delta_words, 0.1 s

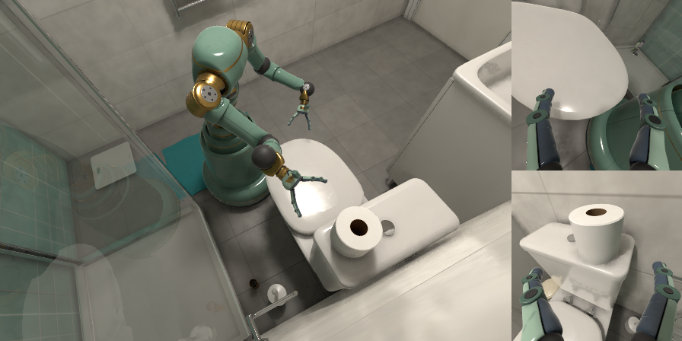R 80 657 257, 73 33 -60, -63 0 -77, 83, tips 0 -60 90, 0 60 91. L 93 991 749, -26 48 -84, -95 -29 12, 83, tips 0 50 96, 0 -49 97. Camera 1544, -10 88 47, 99 11 0

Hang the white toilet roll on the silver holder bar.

R right 23 down 17 near 20 tipnear 3 tipright 3i500499500 L right 0
